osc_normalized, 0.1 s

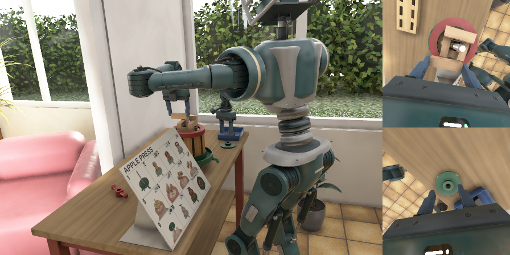R 499 -185 89, 0 2 -100, 100 1 0, 54. L 428 187 292, 10 -17 -98, -86 -51 -1, 75. Base. Camera -655 1003 648, 74 -60 -30, -65 -76 -6

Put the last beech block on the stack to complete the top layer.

[0.007, -0.026, -0.033, -0.017, -0.004, -0.012, 0.02, -0.013, -0.047, -0.004, 0.000, 0.000, 0.000, -0.19, 0.000, 0.000, 0.000]
